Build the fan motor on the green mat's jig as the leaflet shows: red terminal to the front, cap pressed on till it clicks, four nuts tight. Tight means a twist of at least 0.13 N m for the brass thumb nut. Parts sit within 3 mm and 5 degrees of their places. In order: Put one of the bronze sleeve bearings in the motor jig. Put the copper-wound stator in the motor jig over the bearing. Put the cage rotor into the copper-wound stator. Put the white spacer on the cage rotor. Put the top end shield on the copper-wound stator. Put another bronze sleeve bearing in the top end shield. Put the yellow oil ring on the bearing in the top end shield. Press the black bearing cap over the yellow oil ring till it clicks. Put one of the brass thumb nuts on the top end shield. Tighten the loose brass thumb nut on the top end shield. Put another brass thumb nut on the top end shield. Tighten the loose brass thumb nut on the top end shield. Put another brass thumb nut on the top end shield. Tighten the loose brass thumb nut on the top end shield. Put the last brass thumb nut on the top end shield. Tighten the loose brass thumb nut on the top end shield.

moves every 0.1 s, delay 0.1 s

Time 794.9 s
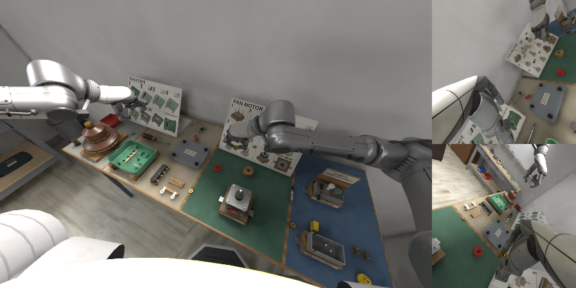C549 R521615347505598519405499531005t517536622i518566623m507548570r489545562e625574299 L422587365496596527422514439021t516475622i517423624m507453580r489456571e356516268 E507549

Rt499505498
Rt499505498
Rt499505498i501495498
Rt499505499
R502499498t499505499
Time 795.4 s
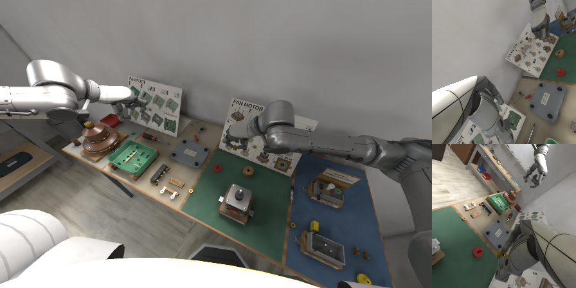C549 R521615347505598519405498531005t517536622i519566624m507548570r489545562e625574299 L422587365496596527422514439021t516475622i517423624m507453580r489456571e356516268 E507549

Rt499505499
Rt499505498
Rt499505498
Rt499505498
Rt499505499
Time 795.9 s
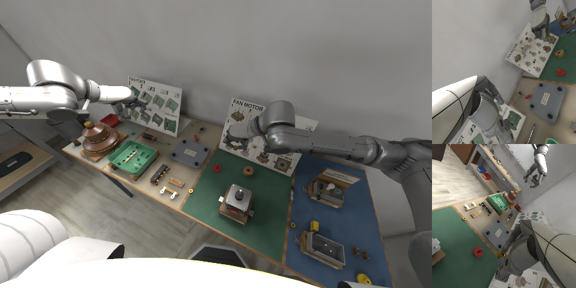C549 R521615347505598519405498531005t517536622i519566624m507548570r489545562e625574299 L422587365496596527422514439021t516475622i517423624m507453580r489456571e356516268 E507549

Rt499505499 B494505495
Rt499505499 B485513485
Rt499505498 B475522474
Rt499505498 B466530466
Rt499505498 B459537459
